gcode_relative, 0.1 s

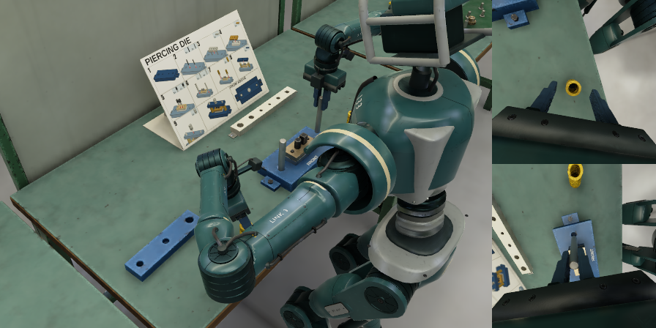R 336 -150 985, 0 0 -100, -100 1 0, 16. L 261 278 917, -17 -29 -94, -86 51 0, 63. Base. Camera -256 884 1834, 47 -56 -68, -76 -65 0

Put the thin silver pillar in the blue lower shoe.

T1 G91 G1 X0.6 Y-0.8 Z-5.7 A0.0 B0.0 C0.0 S8.6
